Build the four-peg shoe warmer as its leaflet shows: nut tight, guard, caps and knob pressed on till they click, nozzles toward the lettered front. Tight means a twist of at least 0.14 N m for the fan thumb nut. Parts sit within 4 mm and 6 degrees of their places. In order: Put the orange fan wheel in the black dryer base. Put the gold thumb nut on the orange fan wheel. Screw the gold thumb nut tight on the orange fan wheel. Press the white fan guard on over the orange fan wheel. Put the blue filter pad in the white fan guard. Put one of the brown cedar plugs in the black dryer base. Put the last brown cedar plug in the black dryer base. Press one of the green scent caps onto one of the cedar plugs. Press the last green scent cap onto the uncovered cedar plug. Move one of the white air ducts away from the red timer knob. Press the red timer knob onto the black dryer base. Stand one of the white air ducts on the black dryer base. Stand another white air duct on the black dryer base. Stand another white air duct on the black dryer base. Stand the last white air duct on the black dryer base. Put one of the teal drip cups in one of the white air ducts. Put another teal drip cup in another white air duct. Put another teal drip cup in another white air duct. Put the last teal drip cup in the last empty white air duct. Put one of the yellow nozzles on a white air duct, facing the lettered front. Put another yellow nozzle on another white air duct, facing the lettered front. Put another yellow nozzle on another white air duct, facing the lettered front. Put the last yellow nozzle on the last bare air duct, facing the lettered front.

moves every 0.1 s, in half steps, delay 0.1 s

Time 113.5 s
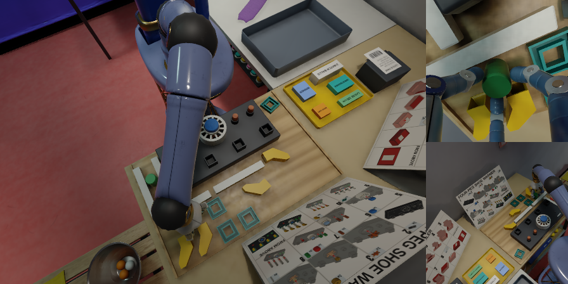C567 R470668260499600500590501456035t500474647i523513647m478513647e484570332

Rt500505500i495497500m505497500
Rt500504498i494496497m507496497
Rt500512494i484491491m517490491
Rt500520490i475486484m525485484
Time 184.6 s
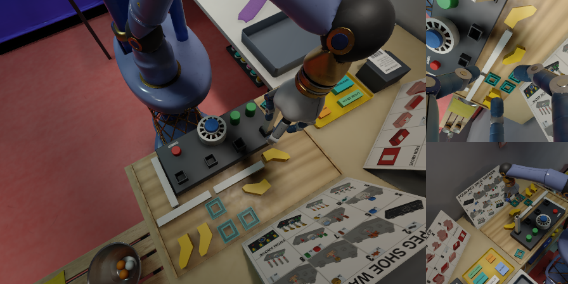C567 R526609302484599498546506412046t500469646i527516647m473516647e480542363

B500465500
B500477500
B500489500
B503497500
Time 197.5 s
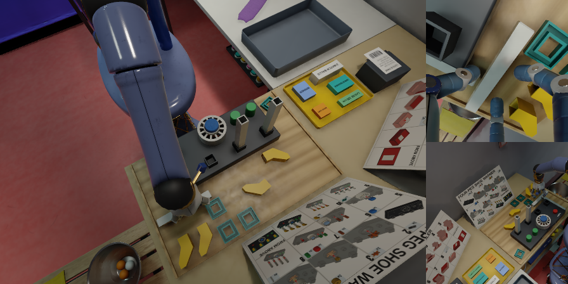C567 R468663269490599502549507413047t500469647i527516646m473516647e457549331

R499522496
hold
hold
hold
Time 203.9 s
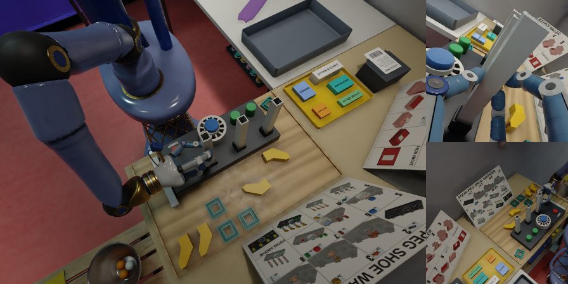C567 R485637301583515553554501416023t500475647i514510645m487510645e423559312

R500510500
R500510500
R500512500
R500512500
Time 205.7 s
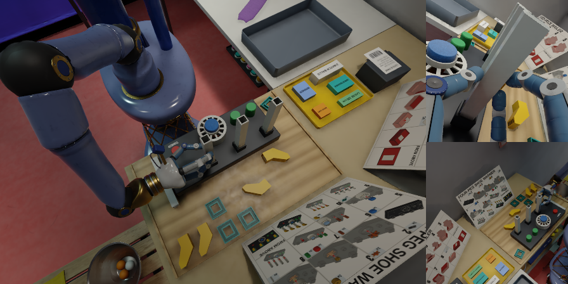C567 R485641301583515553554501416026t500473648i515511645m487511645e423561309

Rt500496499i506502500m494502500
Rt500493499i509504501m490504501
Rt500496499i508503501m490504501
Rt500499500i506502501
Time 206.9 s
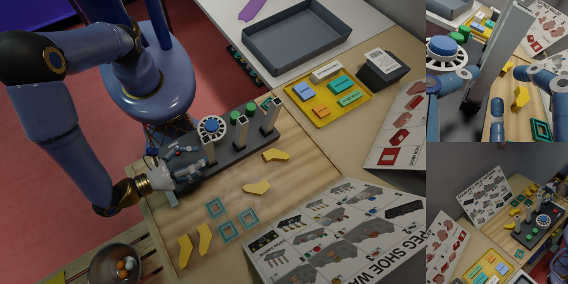C567 R478641296586524544543511410045t500469647i526515646m473516647e421558312

R452512460520542558500i501501500
R463514465520544560500
R468514470519544562500
R472514472517544562500
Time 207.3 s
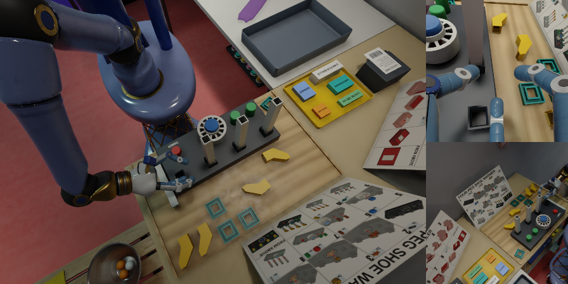C567 R468645287580555523503535406047t500468647i527516646m473516647e423547322

R474514473513544561500
R474516473511546561500
R476520473509548561500
R478528471506550560500
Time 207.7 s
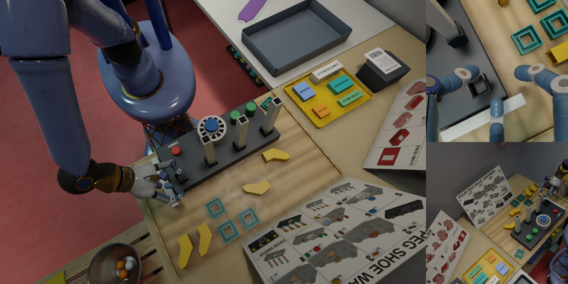C567 R461649280553585507456534417048t500468647i527516646m473516647e431539333

R477538469506550558500
R479550467506548556500e588528494
R481562466507544552500
R489558477506532540500
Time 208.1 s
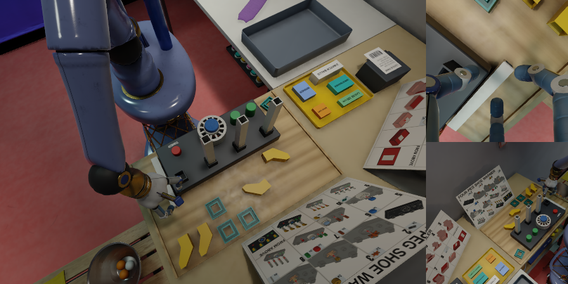C567 R455658273515599499420512442048t500468647i527516646m473516647e445540336

R495544491504518526500
R500526500502508514500
hold
hold
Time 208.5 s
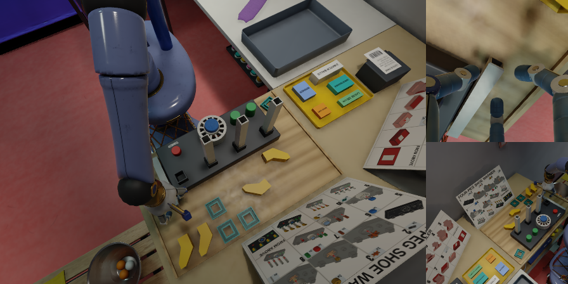C567 R453666271499600500412500453048t500468647i527516646m473516647e458549332

hold
R500512498
R497524496498500502500
R495530497498502502500
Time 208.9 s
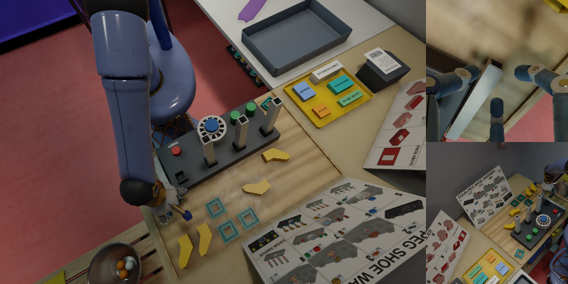C567 R453668270499600500412499452048t500468647i527516646m473516647e458549331

R494528497500506500500
R483518494500512500500
R474504489500516500500
R470498490500518500500
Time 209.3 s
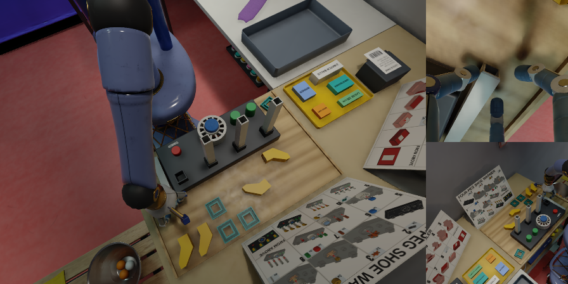C567 R450673269498600500409498458048t500468647i527516646m473516647e459552328

R470498490500520500500
R470498490498520500500
R471498492498520500500
R473498494500518500500
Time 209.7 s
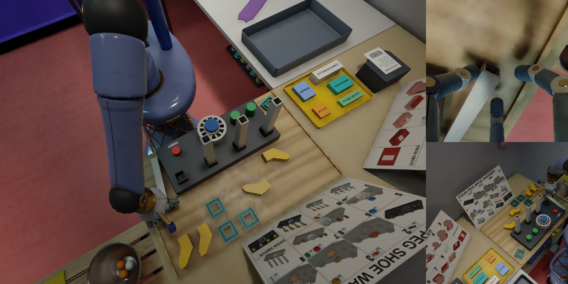C567 R444672267498600500404498472048t500468647i527516646m473516647e457553326

R479498495500514500500
hold
R496500501500502500500
hold
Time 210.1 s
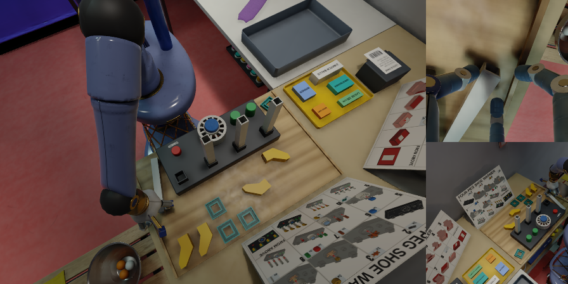C567 R440672266498600500402498480048t500468647i527516646m473516647e456553325

hold
R503500510502498502500
R503500520506498501500
R500502528508498503500
R497504535510498503500
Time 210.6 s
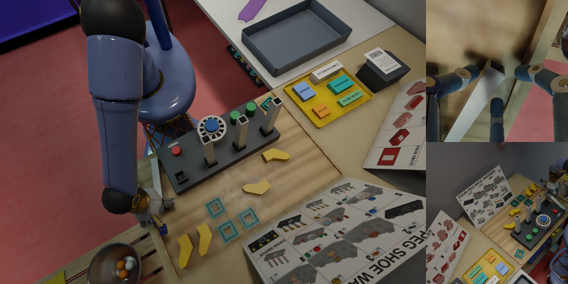C567 R440672268497600502402498479048t500468647i527516646m473516647e457553326

R495504539512498502500
R493502537512500502500
R492504531510500503500
R493504525508500503500
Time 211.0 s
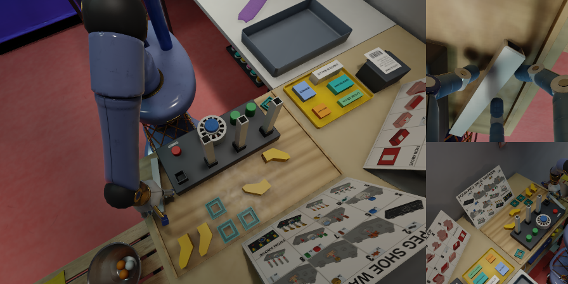C567 R439673276495599510402498479048t500468647i527516646m473516647e457553327

R496502515
hold
hold
Rt500503500i498499500m503499500
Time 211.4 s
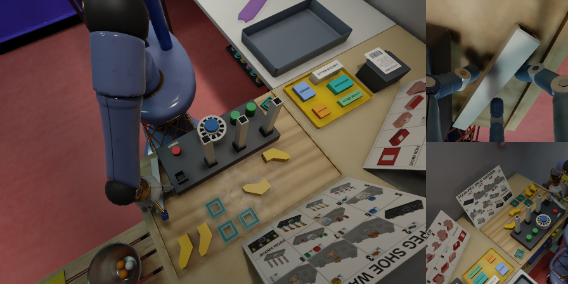C567 R438673280494599513402497478048t500468647i527516646m473516647e458553327

Rt500508500i493496500m507496500
Rt500512500i490494500m510494500
Rt500511500i490494500m509495500
Rt500501499i499499499m503498498
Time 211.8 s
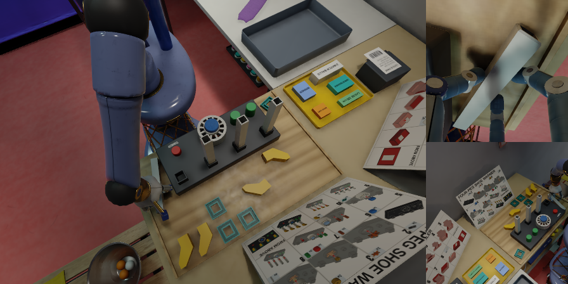C567 R438673280494599514402497478032t500476647i521513647m479512647e458553327

Rt500504497i497496497m505496496
Rt500507495i494494495m507494495
Ri495495496m505495497
Rt500510497i494494498m505494498
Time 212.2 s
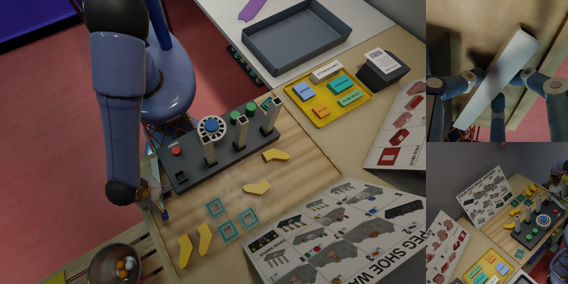C567 R438674280494599514402497478028t500476646i518512645m483511645e458553327

Ri496494498m504493498
Rt500510497
R500496500500500498500
R500484500497496494500
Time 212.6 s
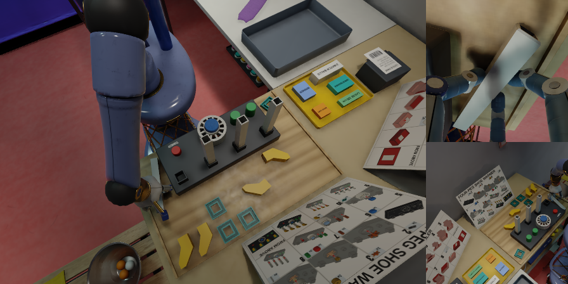C567 R438673280494599514402497478027t500476647i517511645m484511645e458553327

R498468500494488489500i497493498m503492498
R500440502490476475500
R503418504487464461500
R503416508483456450500
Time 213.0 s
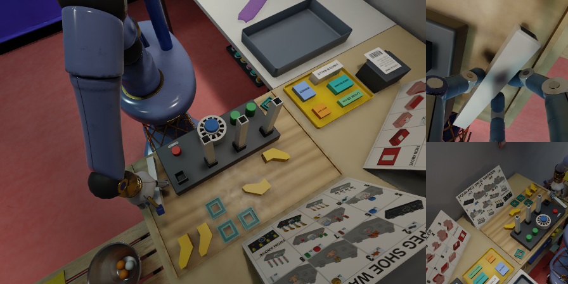C567 R439664280507599508407509466027t500476647i517511645m483511645e451546331

R507424507480452444500
R507432505480448442500i499493499m502492498
R509440505480448442500
R508444503480450442500
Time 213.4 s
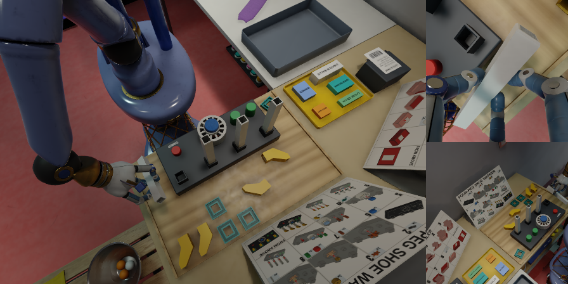C567 R442648282543590504435535433027t500475647i517511645m483510645e432536338

R508448503480450440500
R511450505480450440500
R513450504477452439500
R517450504477454439500
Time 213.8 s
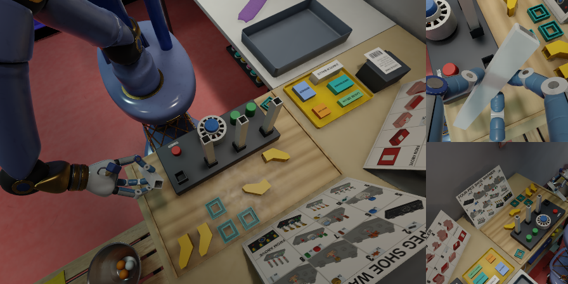C567 R446635283577562516487540409027t500475647i517510645m484510646e419541330

R521448505475452439500
R532448510476452441500
R542454514478456444500
R553476515481462452500
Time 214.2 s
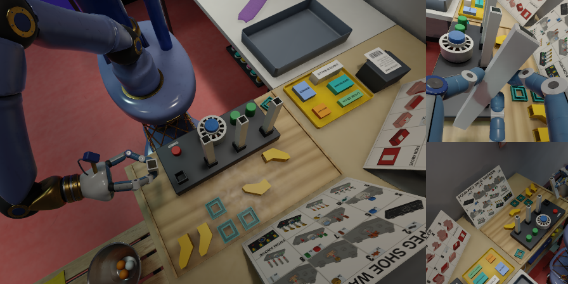C567 R453623286588531536532518407027t500475647i517510645m483510646e414548322

R553502515485470462500
R538520509490480473500
R517526504494488483500
R504518501497494492500
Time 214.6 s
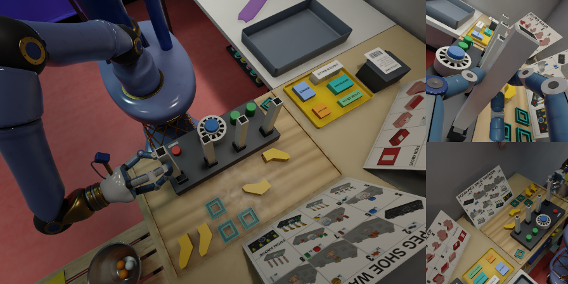C567 R461625288586517548549503413027t500475647i517510645m483510646e414555316

hold
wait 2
R500500500
R500504500
R500510498t500511495i499493498m501493498
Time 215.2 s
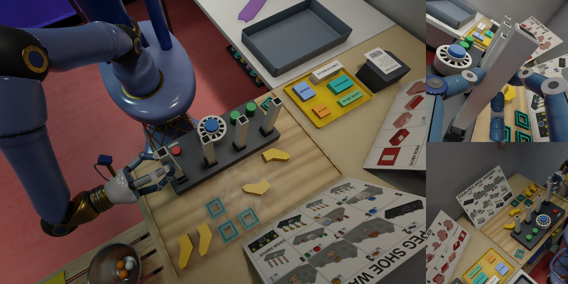C567 R461626288585516550550501414027t500475647i517510645m483510646e414557313

R502512498
R502510498
R500510500
R500510500500502500500
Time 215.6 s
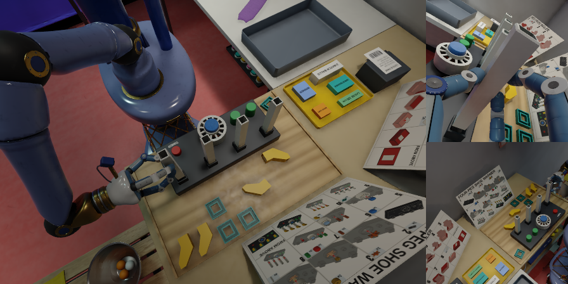C567 R461629288585515550550501414027t500475646i517510645m483510645e414559312

R500512500
R500512500
R500510498
R500510500t500510497i494496497m507495497
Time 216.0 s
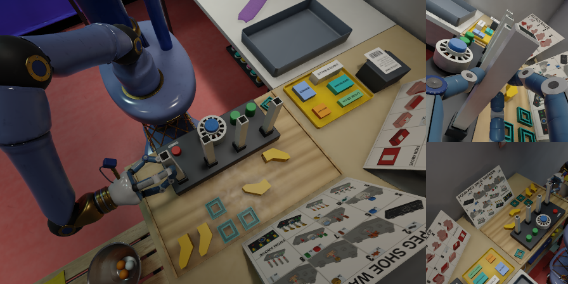C567 R461631288586515549550501413027t500475646i517510645m483510645e414560311

R500510500
R500510500
R500510500
R500512500t500510496i497494498m503494497
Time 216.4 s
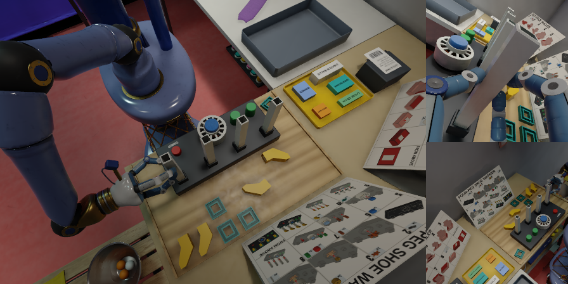C567 R461634288586515549550501413024t500476647i515511644m486511645e413562310

R500512500e507508493
R500510500
R500510500
R500510500i498493498m502493498
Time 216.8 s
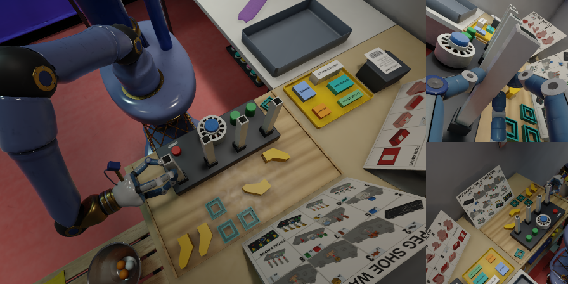C567 R461636288586515549550501413024t500476647i515511644m486511644e414563309

R500512500
R500510500
R500500500
hold
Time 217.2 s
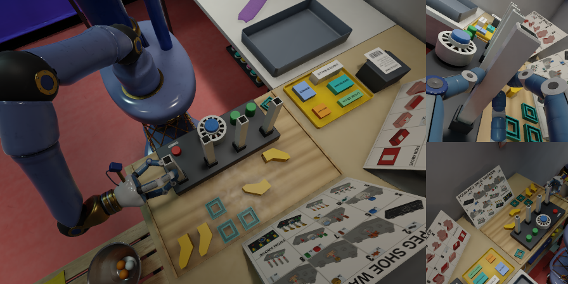C567 R461638288586515549550501413024t500475647i515511644m487511644e414565308

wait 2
Ri498493498m500493498
hold
Ri498495498m501495498
Rt500505498i499497499m500497499
Rt500499500i501500500m500500501
R498500500i501500500m499500500
Rt500499500i502501500m498501500
Rt500498500i502501500m497501500
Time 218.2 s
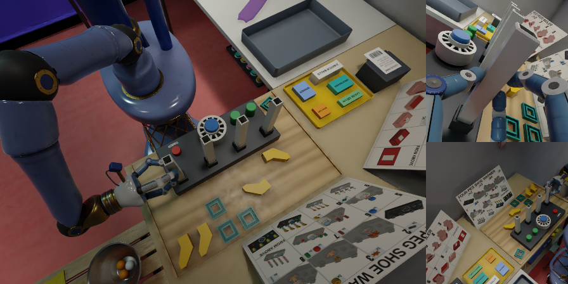C567 R461638288586515549550501413027t500473647i516511645m486511645e414564308

Rt500497500i503501500m496501500
Rt500495500i507503501m491503501
Rt500497500i508503502m491503502
Rm493503502
